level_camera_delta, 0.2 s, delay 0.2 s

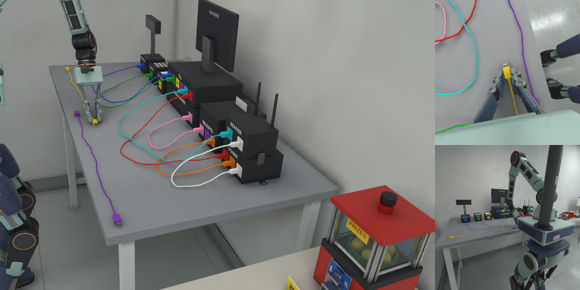R -409 673 1467, 19 90 -39, -90 0 -43, 17. Base. Camera 1547, 4 46 89, 100 -8 0

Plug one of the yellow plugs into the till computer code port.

R501493500500499500483 B500500500
